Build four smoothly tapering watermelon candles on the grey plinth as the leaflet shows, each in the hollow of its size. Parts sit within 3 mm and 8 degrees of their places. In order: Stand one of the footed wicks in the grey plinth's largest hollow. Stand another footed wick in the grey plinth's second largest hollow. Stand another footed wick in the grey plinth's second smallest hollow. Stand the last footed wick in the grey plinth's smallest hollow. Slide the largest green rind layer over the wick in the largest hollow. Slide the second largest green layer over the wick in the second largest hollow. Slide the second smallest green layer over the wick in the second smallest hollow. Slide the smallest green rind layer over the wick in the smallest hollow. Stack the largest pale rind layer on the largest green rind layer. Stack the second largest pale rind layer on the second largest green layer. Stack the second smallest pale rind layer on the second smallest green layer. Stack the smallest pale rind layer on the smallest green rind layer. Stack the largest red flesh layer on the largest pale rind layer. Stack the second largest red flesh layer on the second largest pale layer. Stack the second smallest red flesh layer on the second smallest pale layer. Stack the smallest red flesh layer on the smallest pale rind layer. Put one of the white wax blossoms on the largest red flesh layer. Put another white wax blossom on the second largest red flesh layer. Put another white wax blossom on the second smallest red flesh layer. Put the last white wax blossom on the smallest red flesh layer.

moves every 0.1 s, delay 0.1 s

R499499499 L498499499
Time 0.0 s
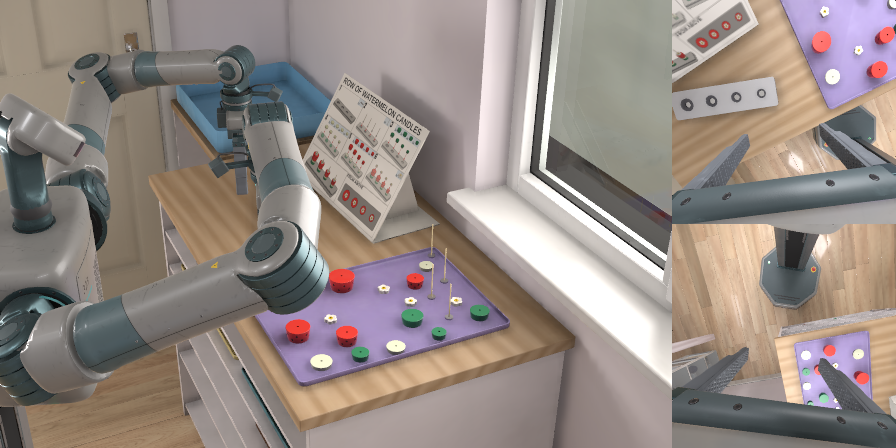C530 R473730611500600500491500600128e481676528 L446755743500600500509500400128e365703764

R499498499 L498497499
R499494499e501496501 L499493499e502496500
R499488499e501489501 L499487499e502490500
R499481498e501482501 L499481499e502482500
R498475498e501477501 L498475499e501477500
R498469498e500473501 L498469499e502473500
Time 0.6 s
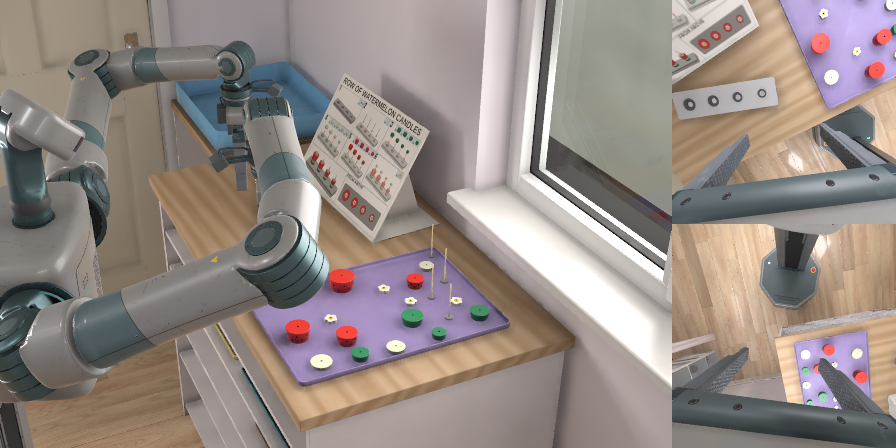C530 R473726611500600500491500600128e481671528 L446750743500600500509500400128e365698764

R498465499e499470502 L498465499e502471500
R499467499e499471502 L499467499e502472500
R499471499e500474502 L499471499e502474500
R499473499e501476501 L499473499e502476500
R499474499e501476501 L499474499e501476500
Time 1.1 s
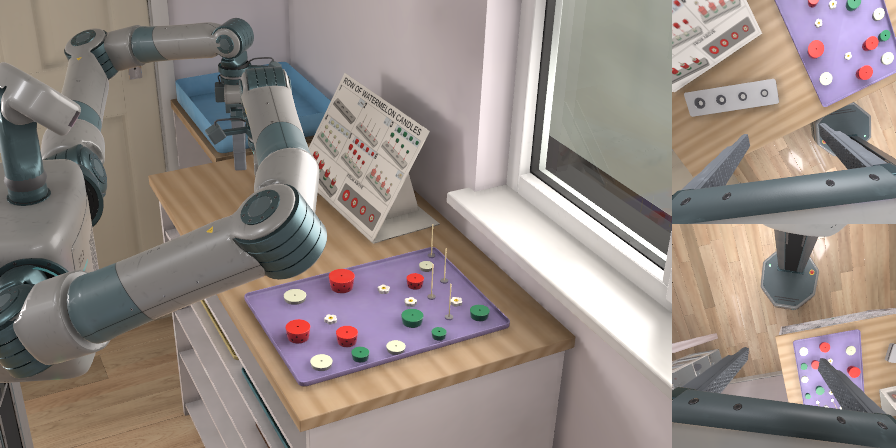C530 R472713611500600500491500600128e481660528 L446738743500600500509500400128e365686764

R499475499e501476501 L498474499e501476500
R499476498e501476501 L498475498e501476500
R499474498e501475501 L498473499e501475500
R499472498e501474501 L499472499e502474500
R499472499e501474501 L499473499e502474500
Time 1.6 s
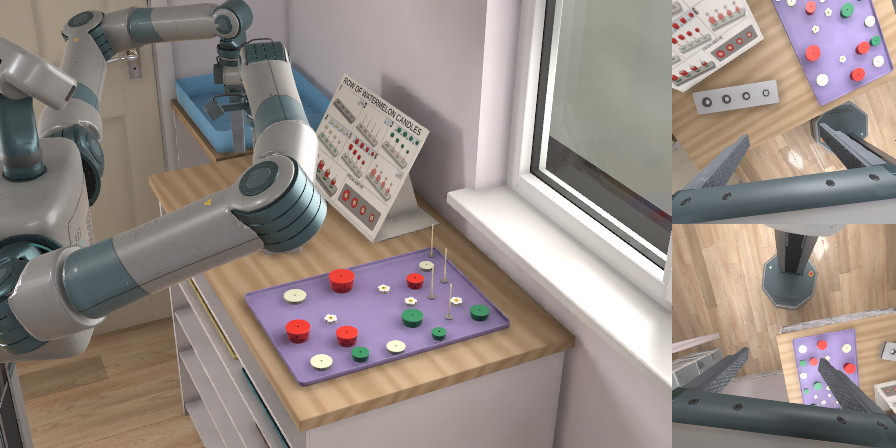C530 R473704611500600500491500600128e481651528 L446728743500600500509500400128e365678764

R499473499e501474502 L499473499e502474500
R499473499e501475502 L498473498e501474500
R499473499e501475502 L498472499e501474500
R499474499e501475501 L498473499e501475500
R498474498e501475501 L498473499e501475500
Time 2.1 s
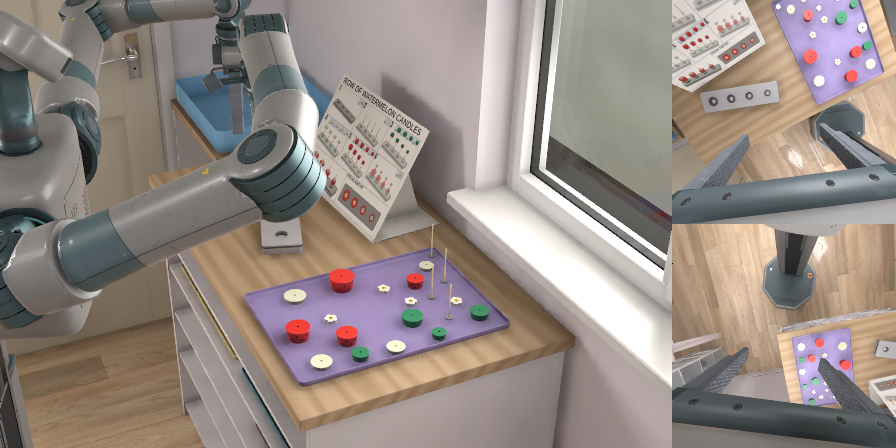C530 R473691611500600500491500600128e481638528 L446716743500600500509500400128e365664764

R498473498e501475501 L498473499e502475500
R499472498e501475501 L498473498e502474500
R499473499e501475501 L498473498e502475500
R499477499e502476501 L498477499e501476501
R499483499e502481501 L499482499e501481501
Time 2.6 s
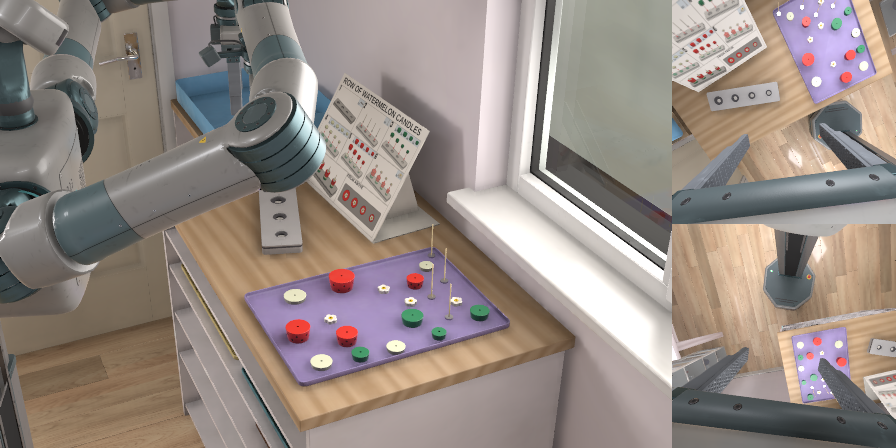C530 R473682611500600500491500600128e481629528 L446706743500600500509500400128e365656764

R498490499e502488501 L499489499
hold
hold
R499498498
hold
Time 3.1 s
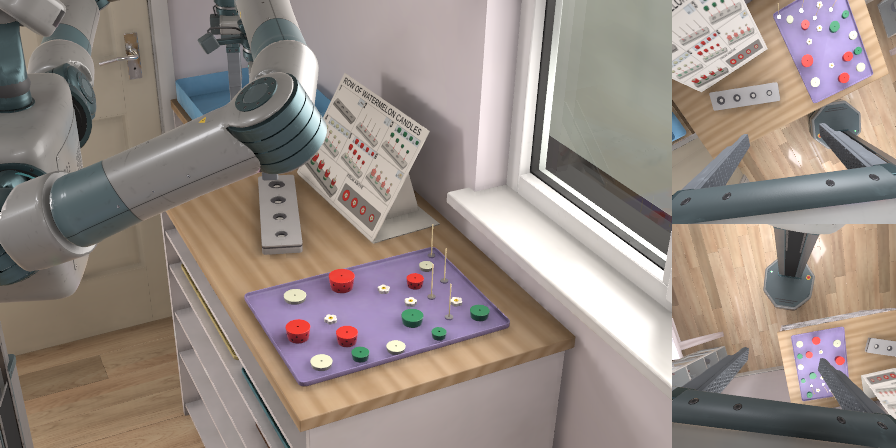C530 R473678611500600500491500600128e481624528 L446702743500600500509500400128e365650764

hold
hold
B500501501
B502505506
B504513515
L498500501 B507523525
